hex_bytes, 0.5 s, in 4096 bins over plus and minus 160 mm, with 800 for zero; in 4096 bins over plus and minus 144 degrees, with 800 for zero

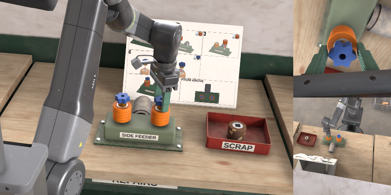R 87 696 1103, 0 100 -1, -34 1 94, 51. Base. Camera 833, 3 52 85, 100 -6 0

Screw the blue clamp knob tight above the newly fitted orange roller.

8017FC7FD8028016E7B45800800800
